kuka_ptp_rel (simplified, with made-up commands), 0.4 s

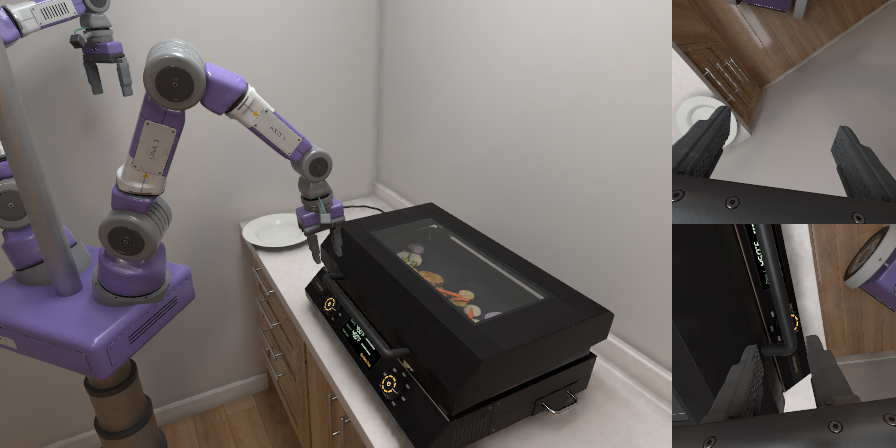R joints 69 0 16 120 -18 37 -85, 235 -500 265, 9 -9 -99, -67 73 -13, 42. L joints -37 9 -18 74 -17 104 16, 377 173 572, 0 0 -100, 0 100 0, 94. Torso joints 415. Camera -578 -831 780, 84 32 -45, 35 -94 -2

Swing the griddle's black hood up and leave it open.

R: PTP_REL {A1 -2.20, A2 10.81, A3 -3.39, A4 1.42, A5 -11.20, A6 -11.49, A7 7.71}
L: PTP_REL {A1 0.05, A2 0.04, A3 -0.03, A4 -0.05, A5 0.02, A6 -0.01, A7 -0.07}
